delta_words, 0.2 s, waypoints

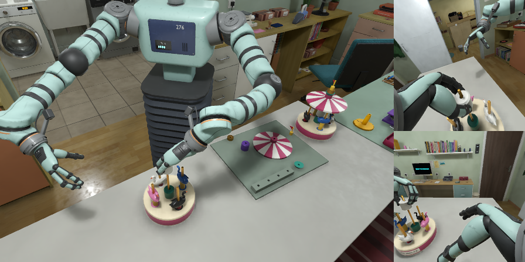R -313 510 421, 68 70 23, 30 2 -95, 81, tips 13 -10 103, 18 89 104, 3 90 105. L -74 514 447, -31 89 32, 68 -3 74, 26, tips 13 -20 105, 21 -58 105, 5 -60 105. Base. Camera 711, 2 65 76, 100 -2 0

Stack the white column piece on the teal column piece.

R right 0t500500500i500500500m500500500 L right 1 down 40 near 1 tipaway 0 close 15t501490498i499505499m500503499 B500500500
